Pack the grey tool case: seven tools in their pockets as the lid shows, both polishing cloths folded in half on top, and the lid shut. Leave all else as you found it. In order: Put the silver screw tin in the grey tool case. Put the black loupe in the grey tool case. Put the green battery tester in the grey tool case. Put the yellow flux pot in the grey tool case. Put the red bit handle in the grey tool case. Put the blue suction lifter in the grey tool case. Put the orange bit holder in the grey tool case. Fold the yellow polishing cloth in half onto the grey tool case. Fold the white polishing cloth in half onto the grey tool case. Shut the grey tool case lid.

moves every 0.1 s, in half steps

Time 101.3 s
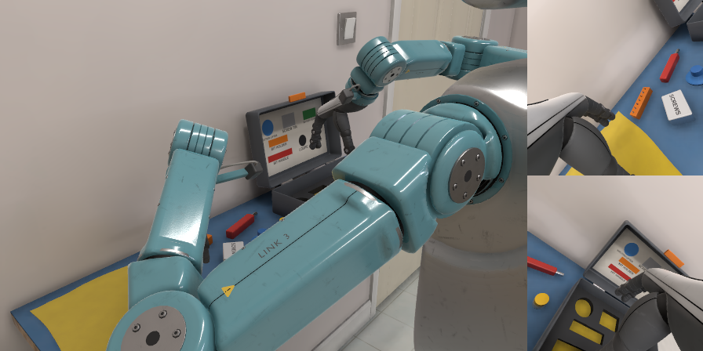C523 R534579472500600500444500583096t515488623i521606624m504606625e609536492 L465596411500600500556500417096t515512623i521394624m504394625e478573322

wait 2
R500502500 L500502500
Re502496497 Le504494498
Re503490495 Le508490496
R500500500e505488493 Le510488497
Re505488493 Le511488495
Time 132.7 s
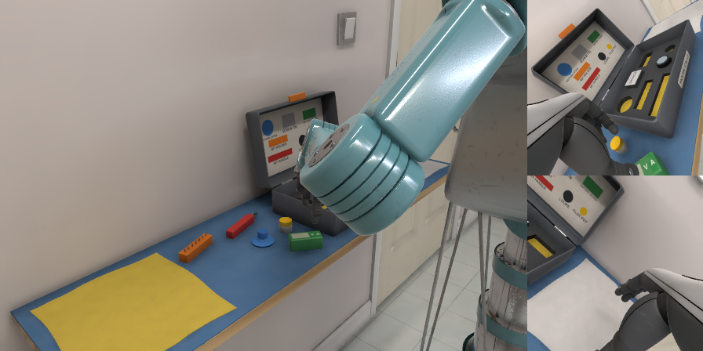C523 R605588539500600500429500570096t515488623i521606624m504606625e696545517 L520602450497599512520512403032t515486624i515421625m506457574e521541349

L488522479503508500500
L496512493
hold
hold
hold
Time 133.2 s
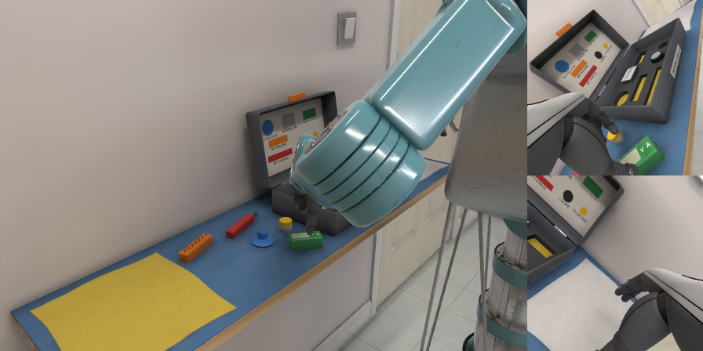C523 R605588539500600500429500570096t515488623i521606624m504606625e696545517 L517606446498599514514514402032t515486624i515421625m506457574e520538347

L500522503500502500500t500496500i500503500
L500544503i500504500m500500499
L500552503500502500500t500498500i500502500m500499500
L498544501t500497500i500504500m500499500
L498526501500502500500t500491499i501509499m500500498
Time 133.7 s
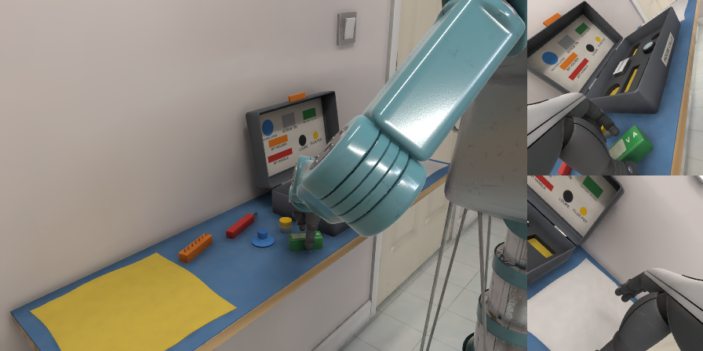C523 R605588539500600500429500570096t515488623i521606624m504606625e696545517 L517615447498599514513514402026t516482624i515426626m506456574e522543350

L500510500t500499500i500501500m500501500
Li500497500m500500501
hold
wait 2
L500500500t500497500i500503500
Lt500492500i500508500
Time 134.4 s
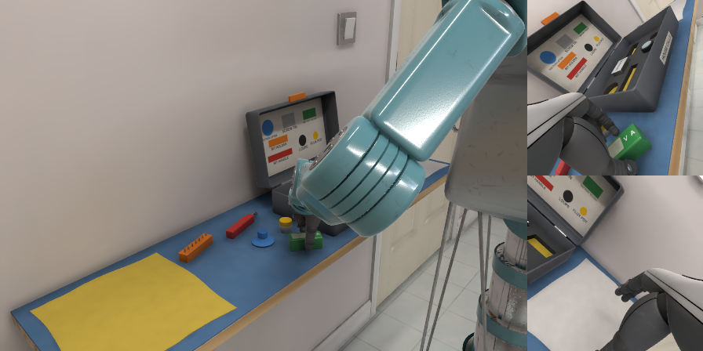C523 R605588539500600500429500570096t515488623i521606624m504606625e696545517 L517616447498599514512514402025t515481624i515425625m506456575e522543350

Lt500488500i500512500
Lt500499500i500502500
Lt500496499i500504499m500500498
Lt500490497i501510497m500500497
L501496502t501486496i502513496m500500497
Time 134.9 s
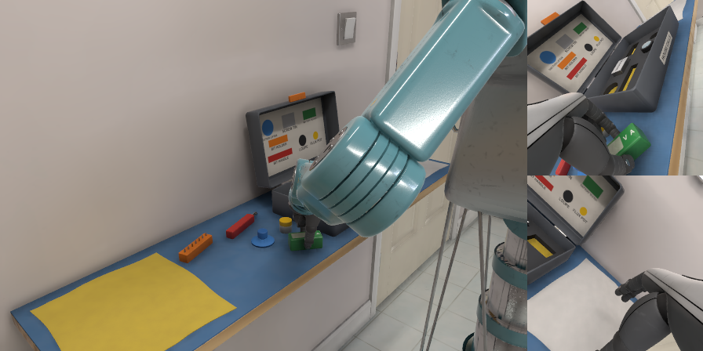C523 R605588539500600500429500570096t515488623i521606624m504606625e696545517 L517616447498599514512514402015t515474624i515432625m506456574e522543350

L501480507m500500497
L502458514500498500500t502485496i502514496m500500497
L505432527500496500500m500500497
L508416538500494500500t501486497m500500497
L516418554500490500500m500500497
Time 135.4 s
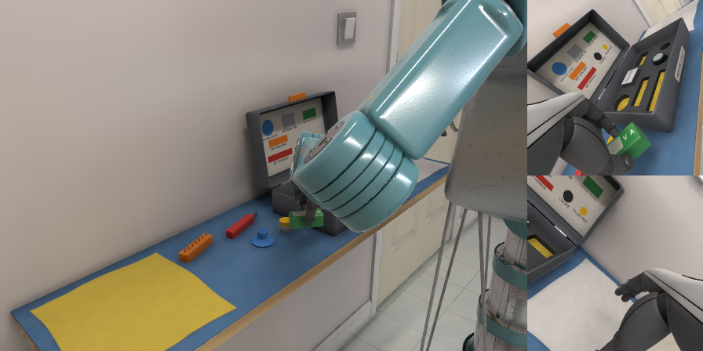C523 R605588539500600500429500570096t515488623i521606624m504606625e696545517 L518603452498599514515514402013t515473624i516433625m506456568e520542351

L526434572500484500500e503546557
L538462586500478500500m500500497e522572583
L544488593500476500500e539582600
L549506597500474500500e554580609
L549512597501474502500m500499498
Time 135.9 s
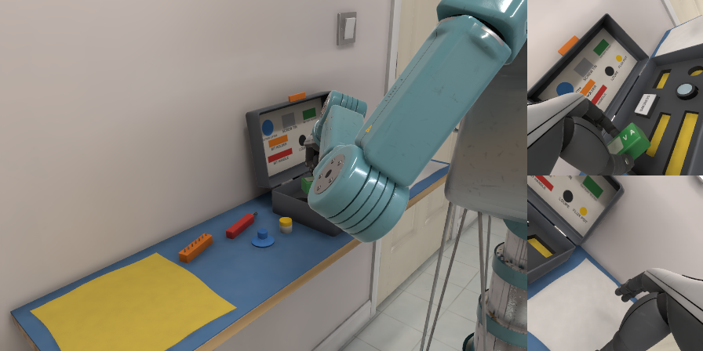C523 R605588539500600500429500570096t515488623i521606624m504606625e696545517 L526595471496599513530514406013t515473624i516433625m506456565e527559373

L549512597501474502500
L550512594500474500500
L548508595500472500500
L549502597500472500500
L547496597501472502500
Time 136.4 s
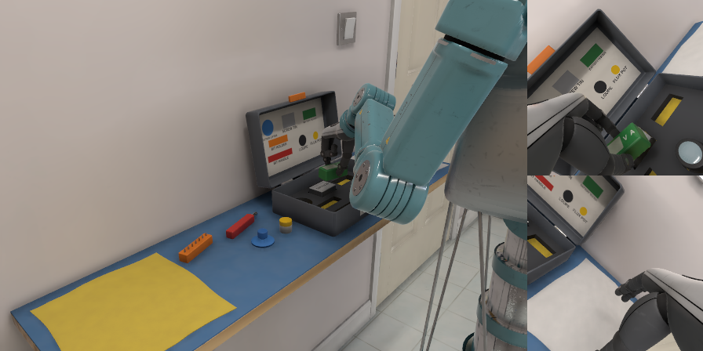C523 R605588539500600500429500570096t515488623i521606624m504606625e696545517 L540598499493599511555513417014t515473624i516433625m506455563e545568402

L544496593501472502500e546482608
L536506577501478502500e516470591
L524520560500484500500e499468571
L517536543500488500500t502485496e498474551
L514542533502492499500e501478538
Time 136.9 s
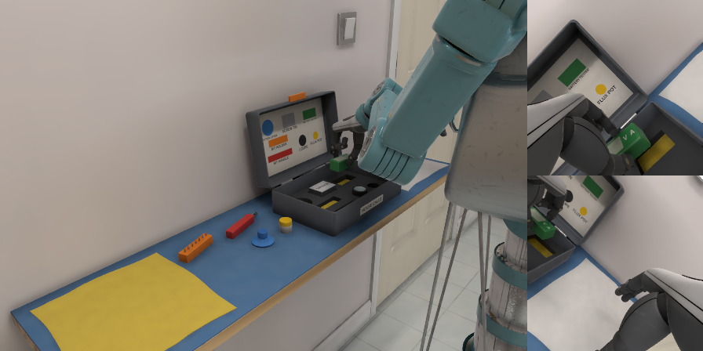C523 R605588539500600500429500570096t515488623i521606624m504606625e696546517 L548601517490599509569514429014t515473624i516433625m506455563e551562424

L510542525502496499500e497482528
L507536518502498499500e496484524
L502522509500498500500e496492514
hold
hold
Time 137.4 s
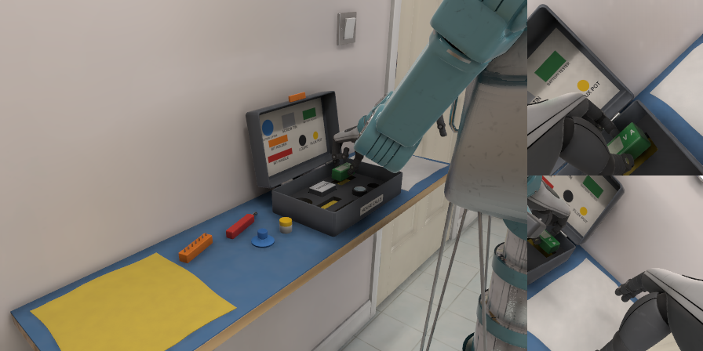C523 R605588539500600500429500570096t515488623i521606624m504606625e696546517 L550609521490599509571514431014t516473624i516433625m506455563e551559429

hold
hold
L502502499
L503508497
L502510496e494496499
L500510497e490494503
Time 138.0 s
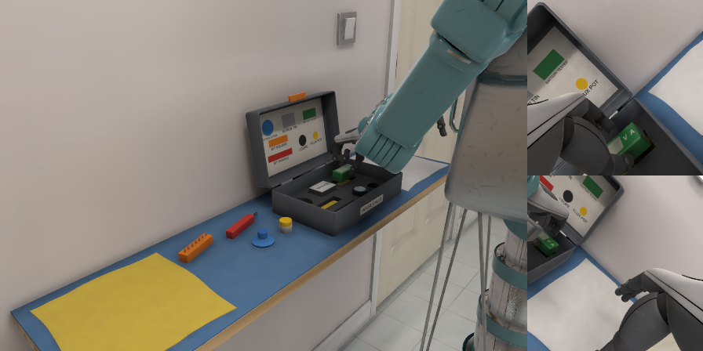C523 R605588539500600500429500570096t515488623i521606624m504606625e696545517 L550609521490599509571514431014t516473624i516433625m506455563e550559429

L499510498e490494503
L500512500e493496504
L500512500e494494505
Le495496504
L500502500
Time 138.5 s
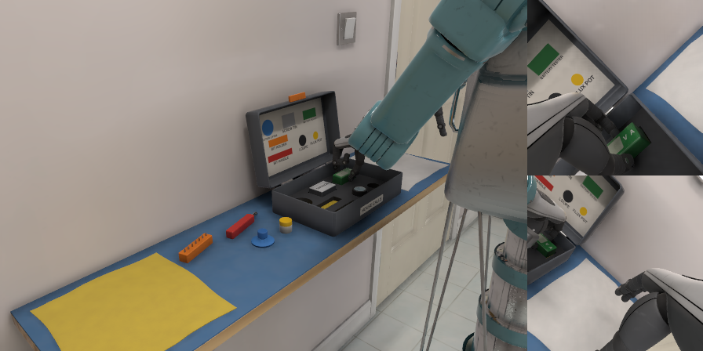C523 R605588539500600500429500570096t515488623i521606624m504606625e696545517 L550612521490599509571514431014t516473624i516433625m506455563e548557430

hold
hold
Lt501492498i500507498
Lt500499500i500501500
Lt500501500i500499500
Lt500502500i501499500
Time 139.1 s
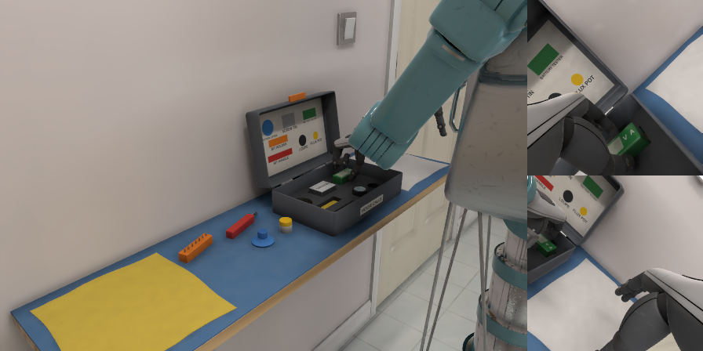C523 R605588539500600500429500570096t515488623i521606624m504606625e696545517 L550612521490599509571514431015t516474624i515432625m506455563e548558430

Lt500502500i500498500
Lt500502500i500498500
Lt500506500i500495500m500501504
Li500496500m500502507
Lm500502508
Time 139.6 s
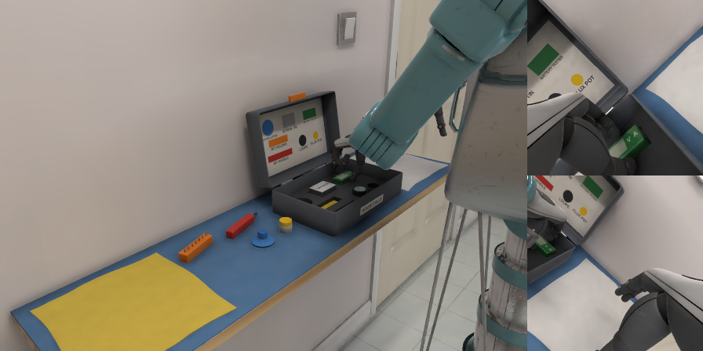C523 R605588539500600500429500570096t515488623i521606624m504606625e696545517 L550612521490599509571514431021t515478624i516428625m506456565e548558430

Lt500503500m500500506
L499492498i500499500m500500504
L499476498i499499500e480488504
L492464491m500500502e460480502
L481462477499500498500t500499500e449484488
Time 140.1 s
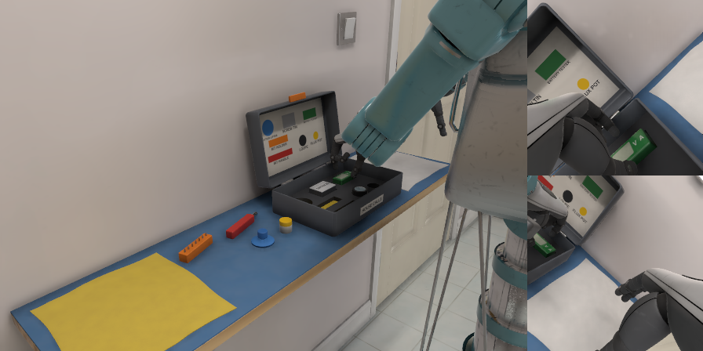C523 R605588539500600500429500570096t515488623i521606624m504606625e696545517 L550608520490599510571514431026t515482624i515426625m506457573e544555430

L466472456497500497500e445498465
L452482436496500495500e441506442
L443492420496500495500e439506426
L440500415495500497500
L440502415
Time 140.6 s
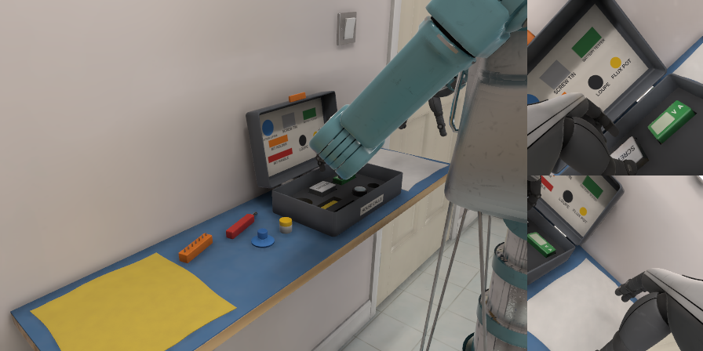C523 R605588539500600500429500570096t515488623i521606624m504606625e696545517 L537604503493600507571510430025t515481624i515425625m506457574e529556415

L438498416497500497500
L437494415496500495500e447482414
L435490416496500495500e449474417
L437488418496500495500e455468418
L438484419495500497500
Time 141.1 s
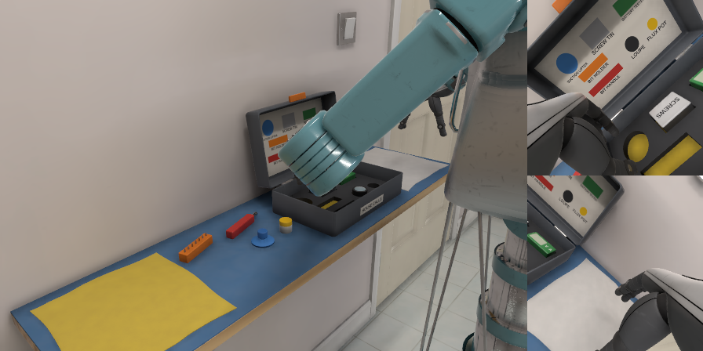C523 R605588539500600500429500570096t515488623i521606624m504606625e696545517 L521602481496600504571506430025t515481624i515425625m506457574e516551392

L439488423495500497500
L444502430495500494500
L454516445496500495500
L469526463497500497500
L483524480
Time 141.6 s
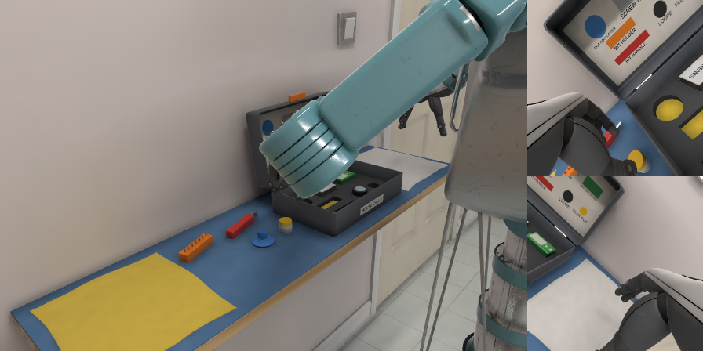C523 R605588539500600500429500570096t515488623i521606624m504606625e696545517 L509603465500600501571501430025t515481624i515425625m506457574e511544376

L492514491
hold
hold
hold
L501522502
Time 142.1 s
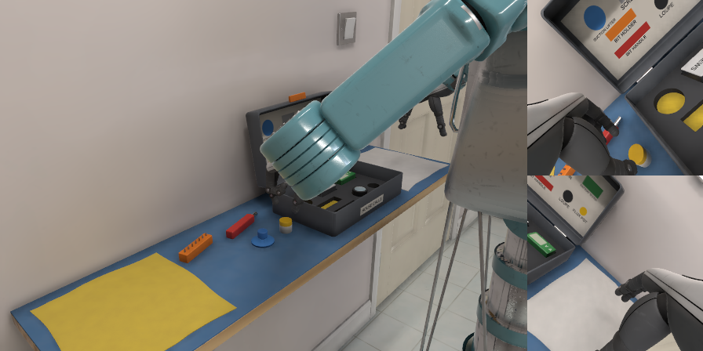C523 R605588539500600500429500570096t515488623i521606624m504606625e696545517 L508605464500600501571501430025t515481624i515425625m506457574e512544375

L500542503497500500500
L500550503e509514511
L498544501e506510508
L500528500
L500510500
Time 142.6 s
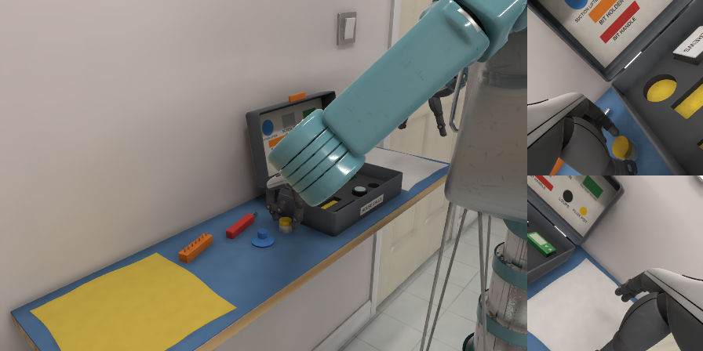C523 R605588539500600500429500570096t515488623i521606624m504606625e696545517 L508615464500600499571500430025t515481624i515425625m506457574e514547377

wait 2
Lt499495500i500505500
Lt499489500i500510500
Lt500489500i501511500
Lt500499500i500501500
Lt501495499i501505499m500500499
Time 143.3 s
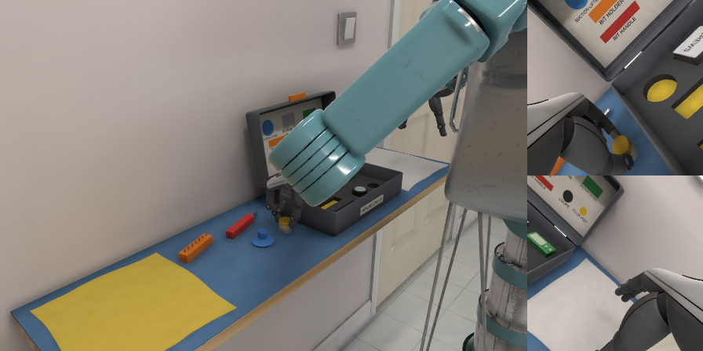C523 R605588539500600500429500570096t515488623i521606624m504606625e696545517 L508615464500600499571500430013t515473625i515433625m507457574e514547377

Lt501489497i501511497m500500497
Lt502485496i502515496
Li502513496m500500497
L503488503t501485496i502514496m500500497
L508466506m500500497
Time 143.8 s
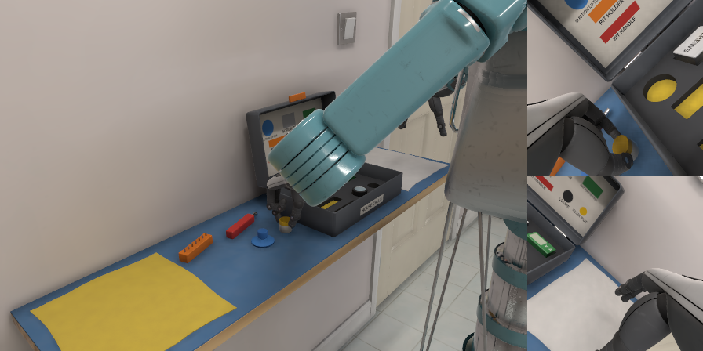C523 R605588539500600500429500570096t515488623i521606624m504606625e696545517 L508615464500600499571500430011t515471624i516435625m507456571e514547377

L516438510m500500497
L523416515i502514496m500500497
L539414525
L556426539m500500497e495502551
L573452554e508516572
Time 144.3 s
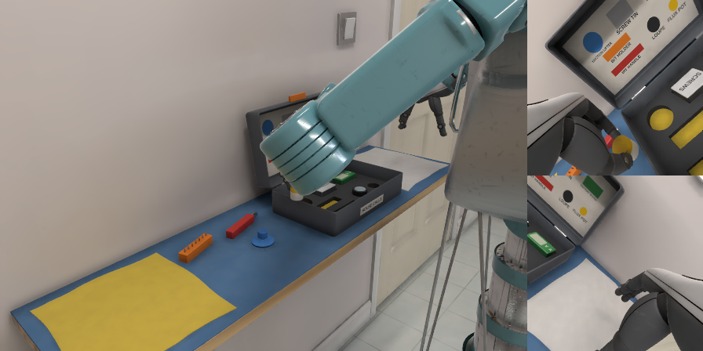C523 R605588539500600500429500570096t515488623i521606624m504606625e696545517 L516596470500600500571500430011t515471624i515435625m507456566e511545382

L584480563e525530583
L588500568m500499498e539536590
L589508569e546534589
L589508569e552528587
L589508569e556522586
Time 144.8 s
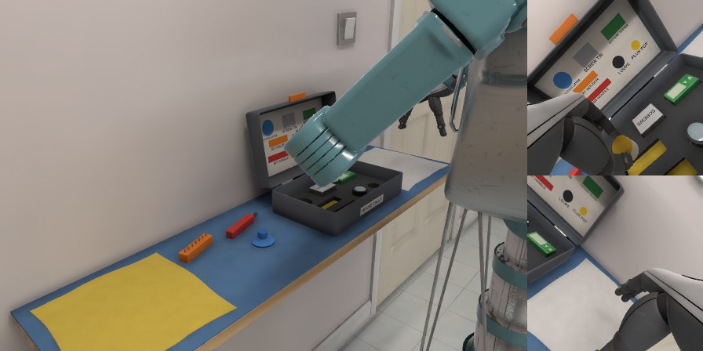C523 R605588539500600500429500570096t515488623i521606624m504606625e696545517 L538594487500600499571499430011t515471624i515435625m507455563e521553405

L589508569e559516584
L587508570e565510581
L579510564e563506570
L568520553e558504554
L551530543e548504538
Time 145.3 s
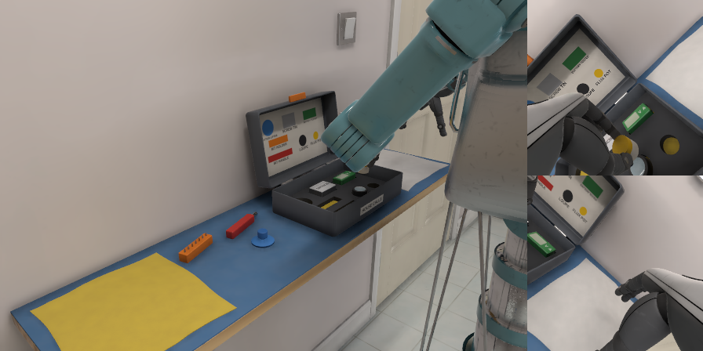C523 R605588539500600500429500570096t515488623i521606624m504606625e696546517 L559598504500600499571500430011t515471624i515435625m507455563e537556425

L539538535e537500529
L529542525e522494523
L520540517e508488519
L510530509e500490513
L504514505e499494506
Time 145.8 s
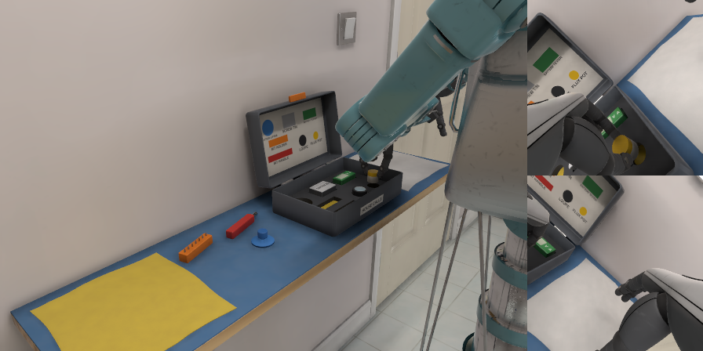C523 R605588539500600500429500570096t515488623i521606624m504606625e696545517 L566607510500600499571500430011t515471624i515435625m507455563e543554431

L501504502502500499500
L500500500
hold
hold
L502504499
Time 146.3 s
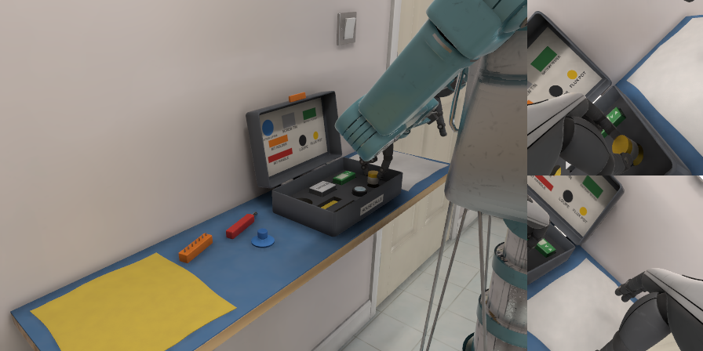C523 R605588539500600500429500570096t515488623i521606624m504606625e696545517 L567608510500600500571500430011t515471624i515435625m507455563e543554431

L502510496
L500512497
L499512498
L500512500
L501512502
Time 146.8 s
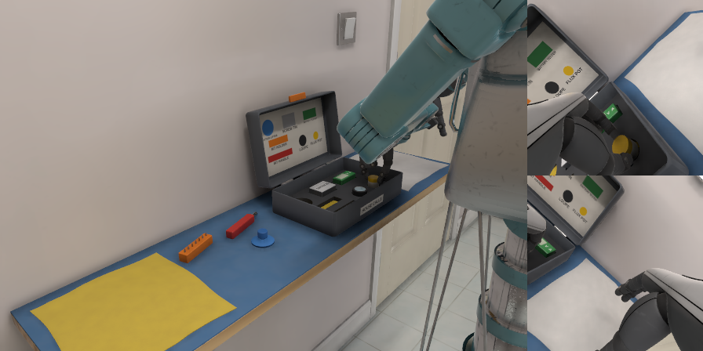C523 R605588539500600500429500570096t515488623i521606624m504606625e696545517 L567611509500600500571500430011t515471624i515435625m507455563e544555431

L501510502
L500512500
L499510498
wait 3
Lt500492498i501508498
Lt500499500i500501500
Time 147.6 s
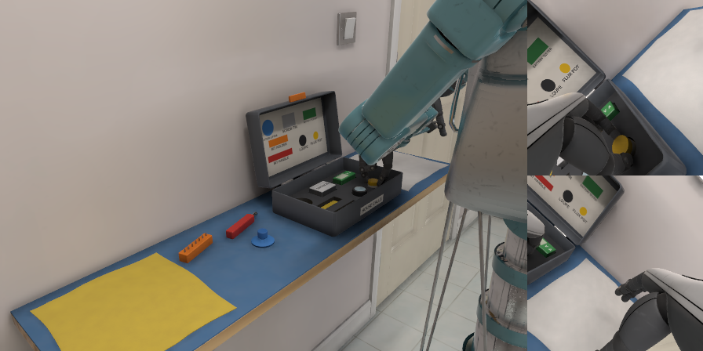C523 R605588539500600500429500570096t515488623i521606624m504606625e696545517 L567613509500600500571500430011t515471624i515435625m507455563e545555430

Lt500501500i500499500
Lt500502500i500499500
Lt500502500i500498500
Lt500502500i500498500
Lt500506500i500494500m500501504
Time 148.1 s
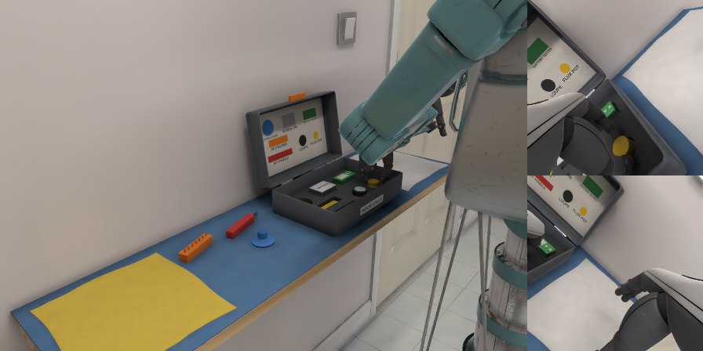C523 R605588539500600500429500570096t515488623i521606624m504606625e696545517 L567613509500600500571500430016t515475624i515431625m507455563e545555430

Li500495500m500501507
Lm500502507
Lm499500506
L500492500m499500504
L499474498m500499503
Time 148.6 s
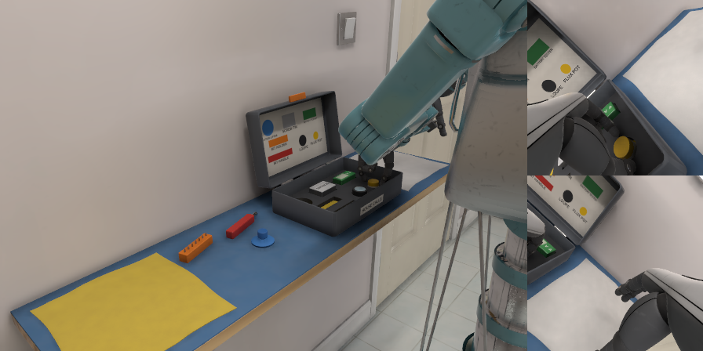C523 R605588539500600500429500570096t515488623i521606624m504606625e696545517 L567612509500600500571500430023t515480624i515426625m506457572e545555430

L489456496499498498500e474484506
L474446491496494495500e463476505
L451448478493490495500m500500501e451480491
L432458463493488495500e443488469
L418474448495490494500e436492452
